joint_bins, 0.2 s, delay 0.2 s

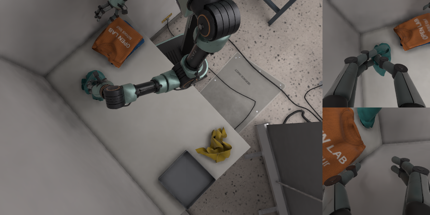R joints -38 -3 113 40 -19 -41, 409 -168 194, 85 19 -49, 50 1 87, 70, tips 0 -45 145, 12 43 146, -12 43 146. L joints 12 10 105 44 -91 14, 556 165 321, 32 -57 -75, -94 -15 -30, 0, tips 0 4 145, 12 -7 148, -12 -8 145. Torso joints 941. Base. Camera 378 482 1322, -5 -9 -99, -91 41 0

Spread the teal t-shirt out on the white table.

128 128 128 128 128 128 143 128 128 128 128 128 128 128 128 128 133 138 141 139 124 134 0 128 128 128 128 128 128 128 128 128 128 128 128 128
